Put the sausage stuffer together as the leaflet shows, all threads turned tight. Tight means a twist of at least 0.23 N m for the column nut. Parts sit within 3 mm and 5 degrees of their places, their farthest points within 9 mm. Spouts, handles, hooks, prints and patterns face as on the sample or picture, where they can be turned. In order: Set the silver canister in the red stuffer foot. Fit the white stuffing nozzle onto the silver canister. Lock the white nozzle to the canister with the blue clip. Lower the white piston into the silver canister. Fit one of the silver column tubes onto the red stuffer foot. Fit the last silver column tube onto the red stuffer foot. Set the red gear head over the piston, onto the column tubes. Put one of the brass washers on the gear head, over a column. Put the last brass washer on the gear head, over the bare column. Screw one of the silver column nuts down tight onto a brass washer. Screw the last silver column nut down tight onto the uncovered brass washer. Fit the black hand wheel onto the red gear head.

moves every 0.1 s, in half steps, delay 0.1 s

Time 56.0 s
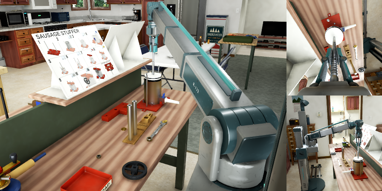C522 R514566597500600500574500433013e518517574

R500514496
R498516497
R499520498
R500526500
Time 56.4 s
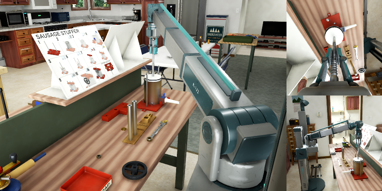C522 R513569597500600500574500433013e518519573

R502544499
R502566499
R502584499
R500592500
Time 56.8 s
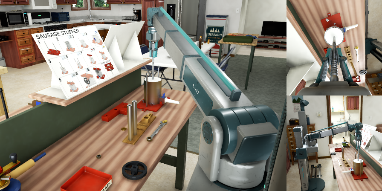C522 R513575597500600500574501433013e518524573

R500596500
R500596500
R500596500
R503594501
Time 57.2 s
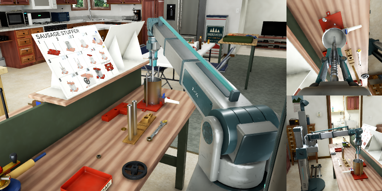C522 R513589597500600500574501433013e519536573

R503584501
R503570501
R500554500
R500542500
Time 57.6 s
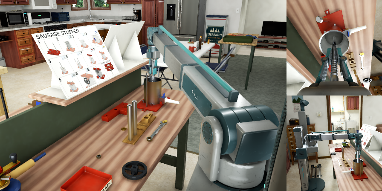C522 R514601597499600500574501433013e519547573

R500528500
hold
hold
hold
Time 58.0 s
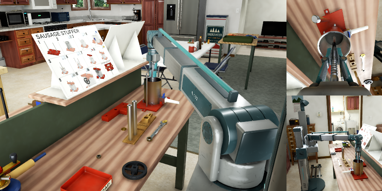C522 R513605597499600500574500433013e519551573

hold
R502512499
R502516499
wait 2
R502504499
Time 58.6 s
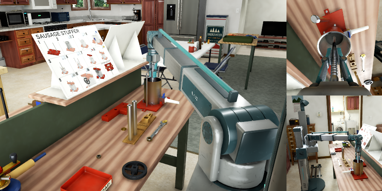C522 R514605597499600500574501433013e519551573

R502502499500500500516
R502500499
hold
hold
hold
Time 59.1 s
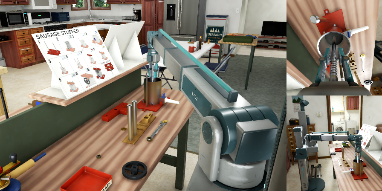C522 R514605597499600500574501433028e519551572

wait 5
R499502503
hold
hold
hold
hold
R500484500
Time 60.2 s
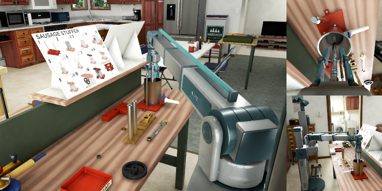C522 R514605597499600500574501433030e519552573

R500462500
R500430500
R500404500
R500386500
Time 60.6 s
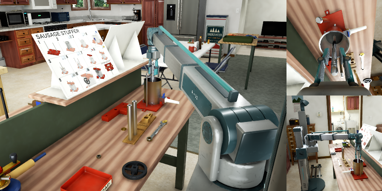C522 R514599597499600500574501433030e519547573

R498382494
R492396465499498498500
R484420432499496498503
R475456395
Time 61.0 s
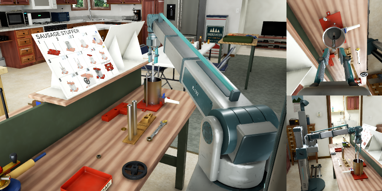C522 R513581595500600500575500433030e519531572

R467482371500496500504
R464504359
R462510356500498500506
R460512354
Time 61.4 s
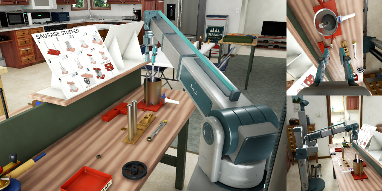C522 R508577575500600500576500435030e515527554

R463512355500498500507
R463514355
R463516355
R462516356
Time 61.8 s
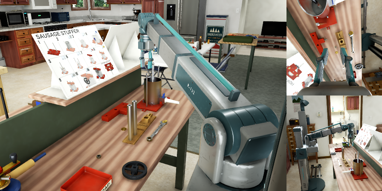C522 R502579551500600501577500436037e510529531

R460514354498498501503
R462514356
R460514354
R462516356
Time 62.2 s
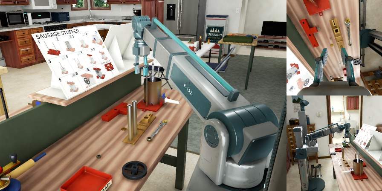C522 R495582528500600501577500436040e505532508

R462518356
R460520357500498500500
R459526360500498500503
R461542370500496500500
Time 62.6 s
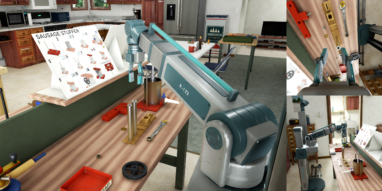C522 R489585504500600501577500437040e501535486

R466556389498496501500
R476564425498496501500
R486558459
R495540484
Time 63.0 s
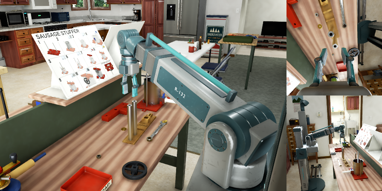C522 R483593487500600501579500438043e497542468

hold
hold
hold
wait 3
R500514500
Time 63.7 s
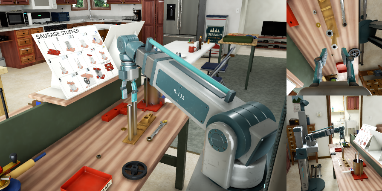C522 R483597486500600500579500438043e497547466

R501528502
R500550500
R500564500
R500570500
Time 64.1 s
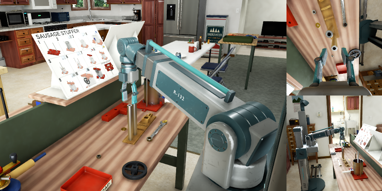C522 R483600486500600500579500438043e497550466

R500566500
R500552500
R500538500
R500522500
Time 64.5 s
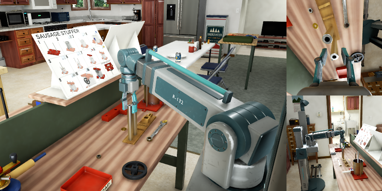C522 R483611486500600500579500438043e497559466

hold
hold
hold
R500500500500500500469
hold
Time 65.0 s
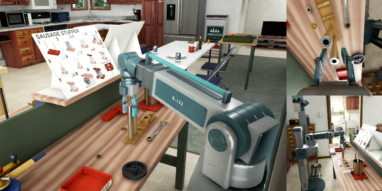C522 R483614486500600500579500438043e498561466

hold
hold
hold
hold
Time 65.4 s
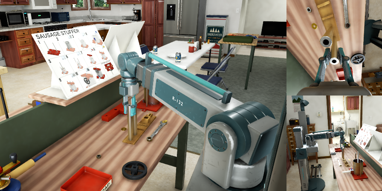C522 R483614486500600500579500438021e498561466

hold
hold
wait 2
R500482500
R500462500
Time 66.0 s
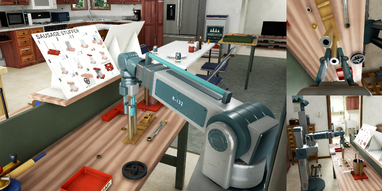C522 R483614486500600500579500438021e498561466

R506430501
R514406503
R542396506
R571398514
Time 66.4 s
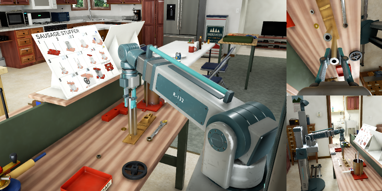C522 R484603487500600500579501438021e498554466

R587410539
R585418569
R570428598
R559434617499502498500
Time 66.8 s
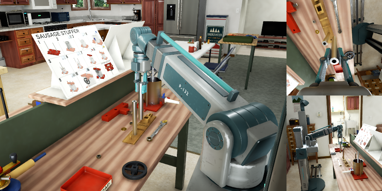C522 R497588493499600500579501438021e508541471

R548440626
R542444632
R535446635502502499500
R533446636
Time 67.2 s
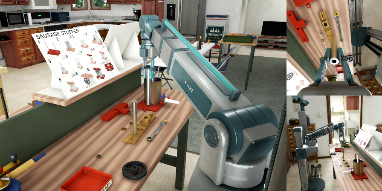C522 R505578513500600499578500438021e513531489

R530448635502502499500
R530448635
R529448636500502500500
R531448637
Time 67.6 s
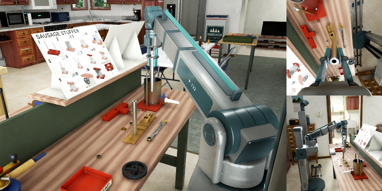C522 R510570535500600500578500437021e517523510

R530448638500502500500
R531450637502502499500
R529450636502502499500
R530450635
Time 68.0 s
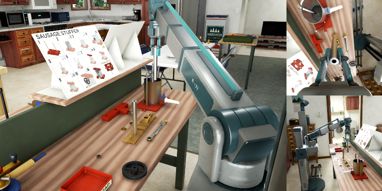C522 R515562558500600500577500436021e520515533

R529450636500502500500
R530452638500502500500
R526456640
R525460641502502499500
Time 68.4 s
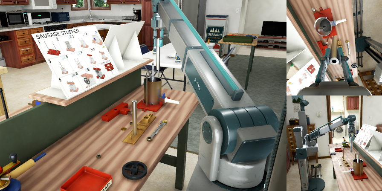C522 R520554580500600499576500435021e524507554

R521468643
R518480643502502499500
R510504637
R503530622501502502500
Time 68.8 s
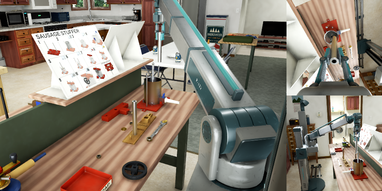C522 R523549603501600500576499435021e526501577

R498548585501502502500
R497550547
R498534516
R499518503
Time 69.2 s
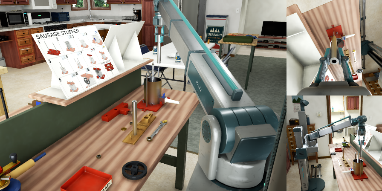C522 R523556617500600500575500434021e527506593

hold
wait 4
R500500500
R500504500
R500508500
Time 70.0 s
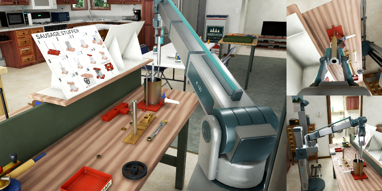C522 R523558617500600500575500434021e527508593

R500510500
R500510500
R500510500
R500510500
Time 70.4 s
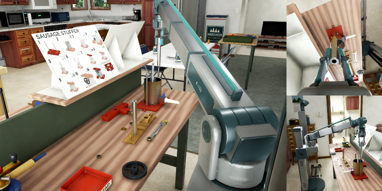C522 R523559617500600500575500434021e527510593

R500510500
R500508500
hold
hold
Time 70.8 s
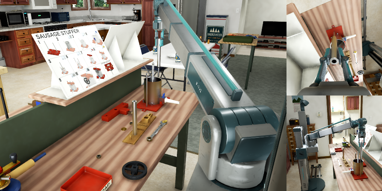C522 R523561617500600500575500434021e527511593

hold
hold
R500514500
R500534500
R500566500
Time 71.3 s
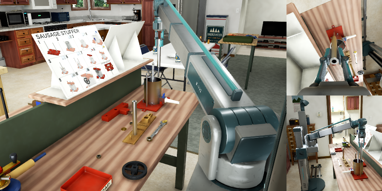C522 R523562617500600500575500434021e527512593

R500592500
R500612500
R500618500
R499622498
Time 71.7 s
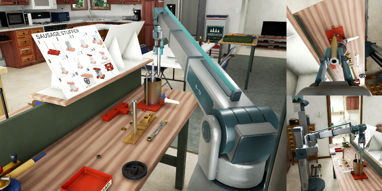C522 R523577617500600500575500434021e527523593

R500624500
R499624498
R502622499
R502608499
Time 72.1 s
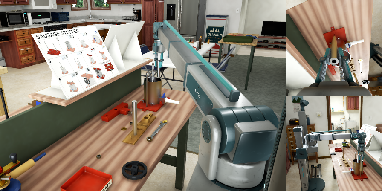C522 R523597617500600500575500434021e527542592

R500588500
R500564500
R500542500
hold
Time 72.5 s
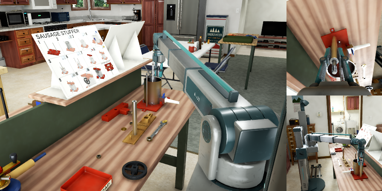C522 R523611617500600500575500434021e527556592

R500510500
hold
hold
R500500500500500500515
hold
